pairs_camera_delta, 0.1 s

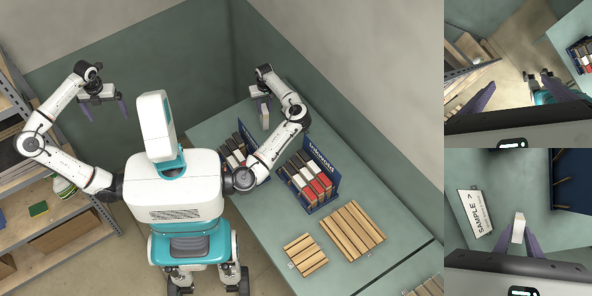R 197 -177 1984, 8 53 84, -98 22 -4, 34. L -441 -124 1665, 8 53 84, 100 -6 -6, 128. Base. Camera 1716, -8 -53 -84

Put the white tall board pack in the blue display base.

R: position x=+0 y=+0 z=+0 grip=-34 | L: position x=+0 y=+0 z=+0 | base forward=+0 left=+0 turn_left=+0.0
